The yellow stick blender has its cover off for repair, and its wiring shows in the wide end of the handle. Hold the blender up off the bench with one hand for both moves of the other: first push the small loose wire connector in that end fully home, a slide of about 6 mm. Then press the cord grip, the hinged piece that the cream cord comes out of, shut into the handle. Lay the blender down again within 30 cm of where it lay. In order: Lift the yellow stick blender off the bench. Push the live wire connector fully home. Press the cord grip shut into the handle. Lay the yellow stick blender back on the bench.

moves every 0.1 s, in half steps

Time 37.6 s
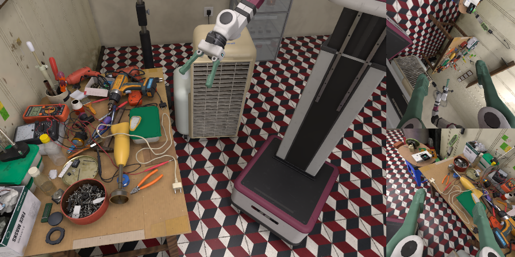C548 R504631423450561439423500563100e571569491 L630631299416548526452457424100e695575337

hold
R482496497496506501500 L482494494492506506500
R454488492490518503490 L454484489477514517500
R422480488487530506500 L425472483464524526500
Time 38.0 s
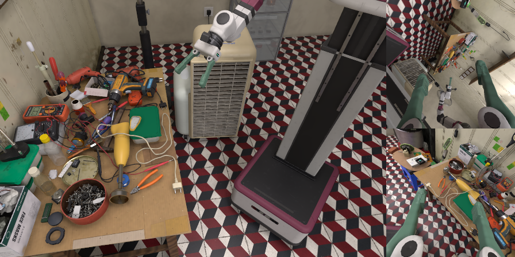C548 R497629422443557441429502570094e569571490 L623628297414543527451444433100e692577335

R397472488480540507483 L404460480453530532500
R386466490475548505500 L394452480447532537500
R385466495473552505487 L394446483447532540500
R388464498471554503500 L397442490447530540500
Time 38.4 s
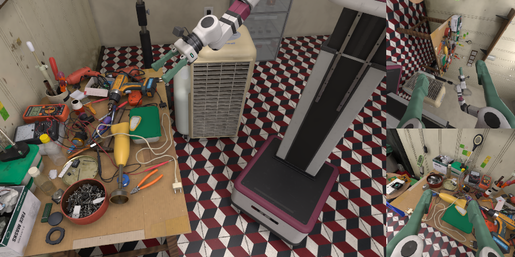C548 R472622420423545455457516589072e559578483 L600617293411529534461412474100e678582328

R388464501469558500500 L398438495447528540500
R393468504468562496500 L402434499447528540500
R403472506465564493500 L403432504447528543500
R415476505464564489500 L406428510447526543500
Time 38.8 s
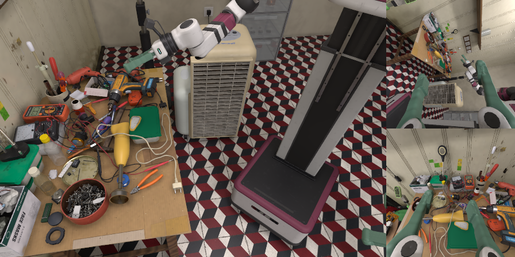C548 R449616421410541483501541591072e546584470 L578602294412516545491402519100e662583322

R426482500463562484500 L408426513447524543500
R442488494465560480500 L413422519448524544500
R457492487465560477500 L417420523450524546500
R472494476465556472500 L420420529450524546500
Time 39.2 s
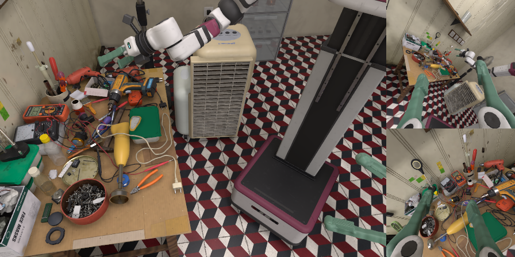C548 R437613420416554509545559566072e532586454 L558585299418507556530421553100e645580317

R484494466467552468500 L424418534450524546500
R499490456472548464500 L429416540451524547500
R514486446475544461500 L434416546452524549500
R523480444478536461500 L442420546457520545500
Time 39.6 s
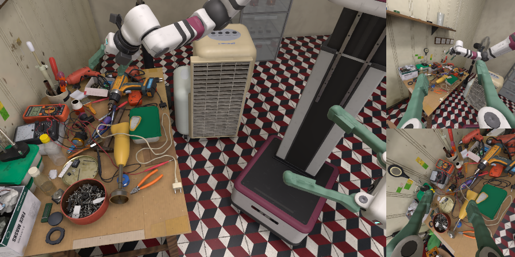C548 R438611409440577520579553532072e519581436 L543567308428502569564461567100e628574314

R527476445481528466500 L454432542463518540500
R528476455487520472500 L466446537470514533500
R523480465492514478500 L476460528478510524500
R514486480495508485500 L487476516488506513500
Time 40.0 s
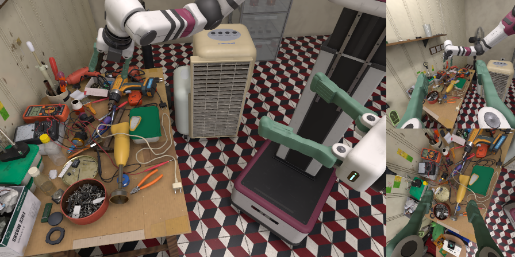C548 R443606400459589520591539515072e513575425 L536556316435501576576491565100e618568314

L495492507497502505500
hold
hold
hold
R500502500 L502502499
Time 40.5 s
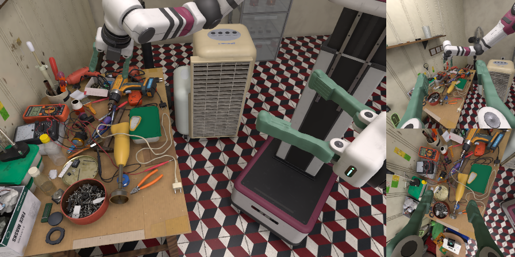C548 R443606399460590520592537515072e512574424 L535555316435501576576492565100e617568314

R500510500e500510500 L502508499e499506498
R500518500e500520500 L500518500e499518498
R500526500e500528500 L500526500e499526498
R499534498e500534500 L500534500e499532498
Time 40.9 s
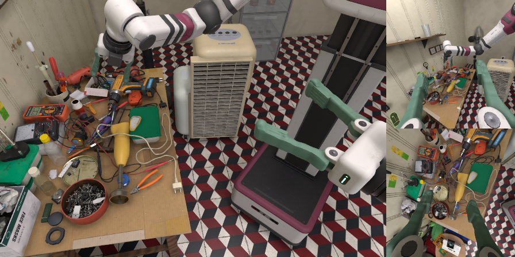C548 R443611399460590520592537515072e512578424 L535560316435501576576492565100e617571314

R500542500e502540499 L500542500e500538500
R500548500e503544500 L500550500e498540501
R500546500e503542500 L500546500e498540501
R500540500e501540502 L500540500e500538500
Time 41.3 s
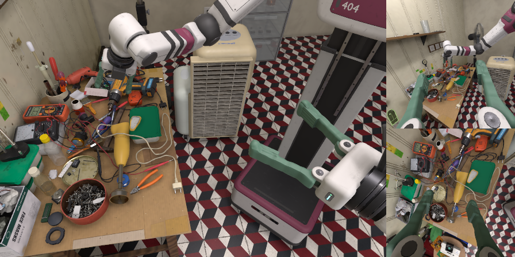C548 R443621399460590520592537515072e512587423 L535571316435501576576492565100e617580315

R500538500e500540500 L500538500e499538498
R500538500e500540500 L500538500e499538498
R500536500e498540501 L500536500e499538498
R500538500e500540500 L500538500e500540500
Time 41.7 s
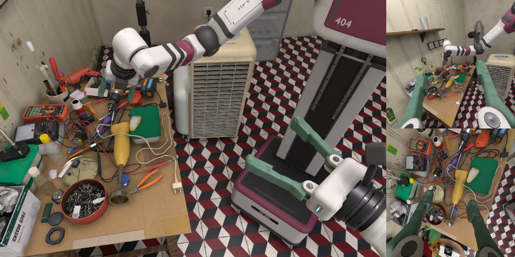C548 R443630399460590520592537515072e512596423 L535579316435501576576492565100e617589315

R500540500e501542502 L501540502e500540500
R500540500e501540502 L501540502e500540500
R501538502e500540500 L500538500e499538498
R500540500e500540500 L500540500e499538498
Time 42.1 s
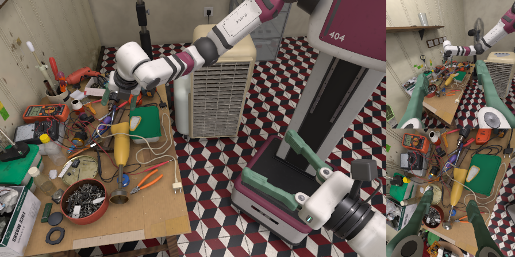C548 R443639400460590520592537515072e512605424 L535588316435501576576492565100e617598315

R500538500e500540500 L500538500e499538498
R500536500e500540500 L500536500e499538498
R500538500e500540500 L500538500e500540500
R500542500e500542500 L503542500e500540500
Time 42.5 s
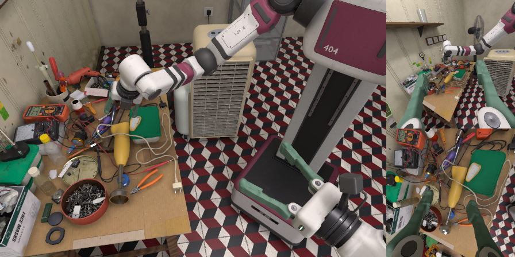C548 R443648399460590520592537515072e512614424 L535597316435501576576492565100e617607315

R500540500e500540500 L502540499e500540500
R500538500e501540502 L500538500e499538498
R500538500e500540500 L500538500e500538500
R500538500e500540500 L501538502e500540500
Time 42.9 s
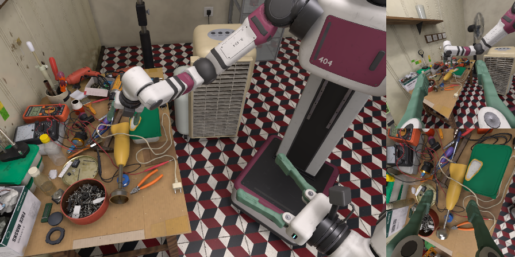C548 R443657399460590520592537515072e512622424 L535606316435501576576492565100e617616315

R500540500e501540502 L500540500e500540500
R500538500e501540502 L500540500e499538498
R501538502e501540502 L500538500e499538498
R501538502e500540500 L500538500e499538498
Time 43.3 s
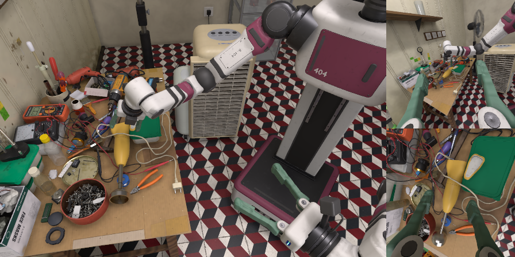C548 R443666400460590520592537515072e512631424 L535615316435501576576492565100e617625315

R500538500e500540500 L500538500e500538500
R500534500e500538500 L500534500e499538498
R500526500e497536500 L500528500e500536497
R500518500e497526500 L501518502e500526497
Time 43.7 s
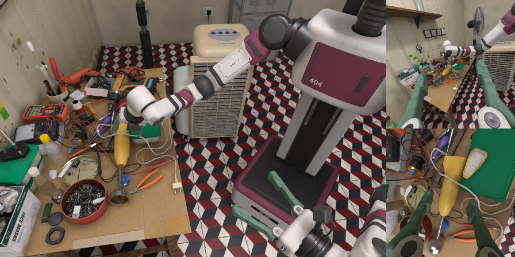C548 R443673400460590520592537515072e512640424 L535622316435501576576492565100e617633314

Re500512500 L501508502e500512500
R502502499
hold
hold
hold
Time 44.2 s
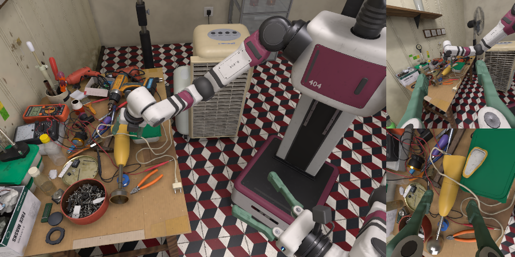C548 R443673399460590520592537515072e512641424 L535622316435501576576492565100e617635314

R498504501
R492520499
R485540497
R478560495
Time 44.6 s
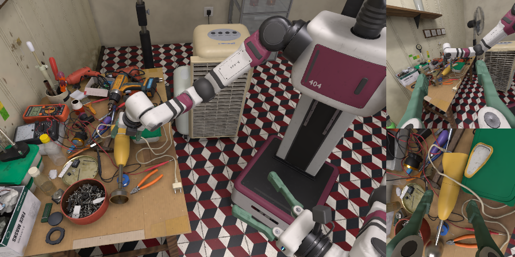C548 R440679399461590520592537515072e512641422 L535622316435501576576492565100e617635314

R472570495
R475562495
R479548494
R485538495
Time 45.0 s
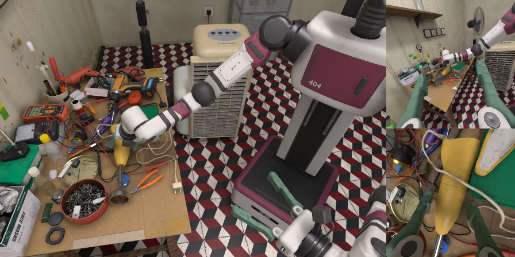C548 R435692398461590520592537515072e512639414 L535622316435501576576492565100e617635314

R489528496
R493520498
R494514500500500503490
R494510500
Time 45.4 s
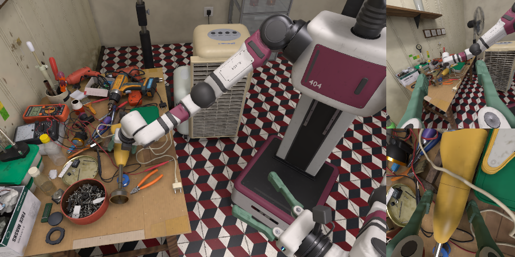C548 R434696398460589520591538515072e511637410 L536622316435501576576492565100e617635314

R496510498
hold
R497510500498500501500
hold
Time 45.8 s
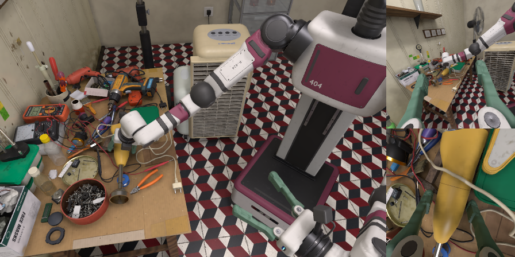C548 R434696398461590520592537515072e511636409 L536622316435501576576492565100e617635314

hold
hold
R494510500500500503460
R496508501500500503460
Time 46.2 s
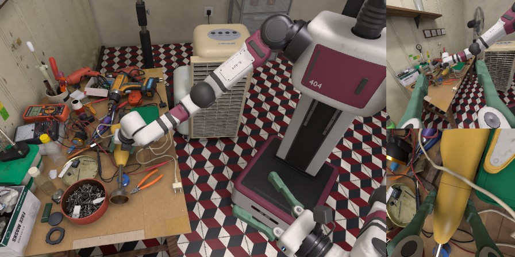C548 R433697398461590520592537515056e511636409 L535622316435501576576492565100e617635314

R498506501500500503460
R498506501498500501490
R498506501500500500490
R498506501500500500490
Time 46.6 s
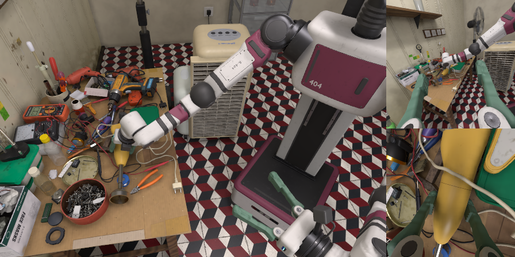C548 R434697398460590520592537515055e511636409 L536622316435501576576492565100e617635314

hold
hold
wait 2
R494488500
R490464501 L497500500498502501500
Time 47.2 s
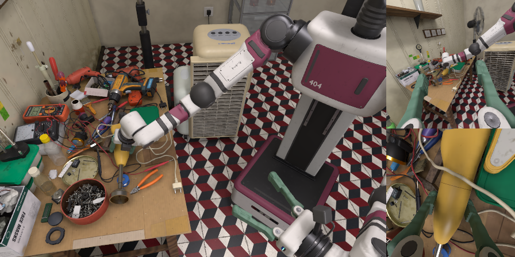C548 R433696398461590520592537515055e511636409 L535622316435501576576492565100e617635314

R492422499 L498496501497502503500
R502394499498502501500 L503492503
R516386497496506501500 L502494506498500504500
R527398495492510499500 L501496504498502504500
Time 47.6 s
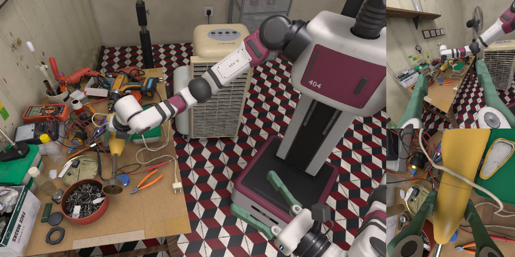C548 R434677397460590519592538512055e509636416 L535621317436501577577495564100e616634314

R526430488483518499500 L500496503497502503500
R522462479478526495500 L498494501
R518476474475526495500 L498494504497500503500
R516478473475526495500 L498496504
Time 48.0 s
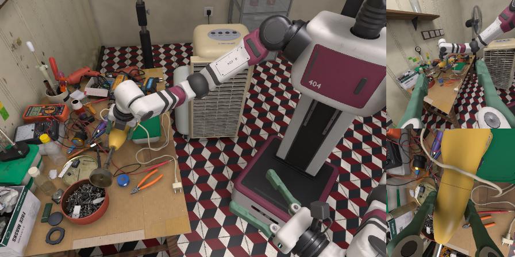C548 R438668393465593511593536491055e507634420 L534621317437501577577497563100e615633314

R518478474475528492500 L501496504498502504500
R516476473475528492500 L500494503
R516478473478528493500 L500494503497502503500
R520478475479528491500 L500496503
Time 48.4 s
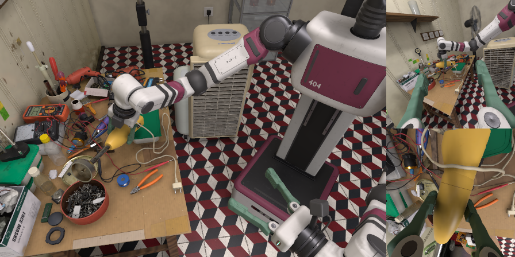C548 R442664387472596500589526464055e505632420 L534620318438501578578500562100e614633314

R522476473478526490500 L501496504498500504500
R522478473478526490500 L501494504498500504500
R522478473480528488500 L500494503497502503500
R522478473481528487500 L498496504
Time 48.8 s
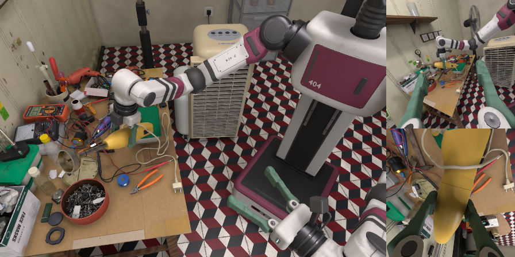C548 R446660381479597489581511442055e504630422 L533619319438501579579503562100e614632314

R522476473481528484500 L498496504498502501500
R523478475483528483500 L500494503498502504500
R526478475483528483500 L501494504
R528478474484526485500 L501496504497500503500
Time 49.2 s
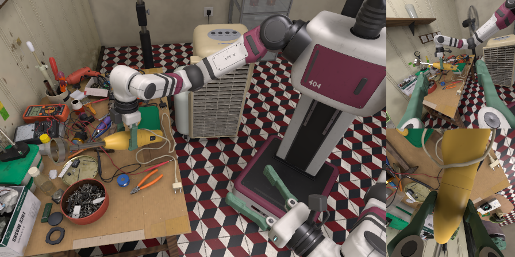C548 R451656375488597480565492424055e502628422 L532618319439501580579505561100e613632314

R529478475486526483500 L500496503497500503500
R529478475486528480500 L500494503497502503500
R529480475487528479500 L501494504498502504500
R530482477489526478500 L501494504
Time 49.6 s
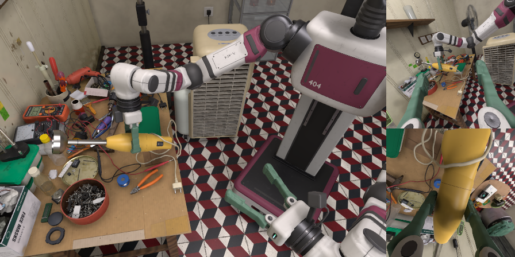C548 R457653369496596471545476414055e502627423 L532617320440501580580508560100e612631314

R532482478489526478500 L500496503498500501500
R532480478491526477500 L500496503497502503500
R533482480492526475500 L501494504497502503500
R534484481494526474500 L500494506497502503500
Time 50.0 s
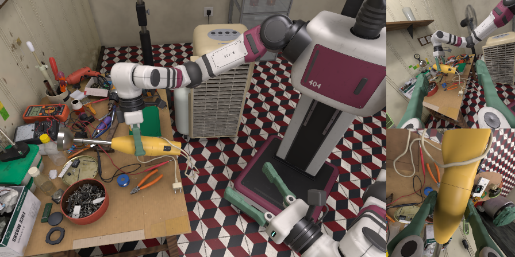C548 R464650364507593464520463409055e501626423 L532616321441502581580510559100e612631314

R535486483494524474500 L498496504498502504500
R535486483496524474500 L500496503498500504500
R537486484498524473500 L501494504497500503500
R538486483498524473500 L501494504
